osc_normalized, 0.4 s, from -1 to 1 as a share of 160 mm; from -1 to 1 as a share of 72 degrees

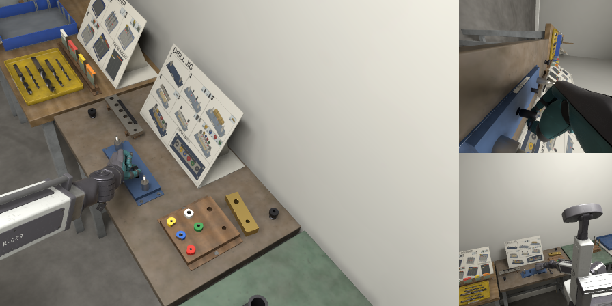R 564 370 54, 79 16 -59, -20 98 -1, 0, tips 15 37 122, 17 62 122, 7 32 70, -8 29 65, -17 31 56. Base. Camera 361 -523 1093, 36 59 -72, 89 -44 9

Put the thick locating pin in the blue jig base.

[0.004, -0.010, -0.013, 0.037, 0.041, 0.000, 1.00, 0.000, -0.003, 0.007, 0.001, -0.006, 0.000, 0.000, 0.000, 0.000, 0.001, -0.001, -0.007, 0.000, 0.000, 0.000, 0.000, 0.000, 0.000]
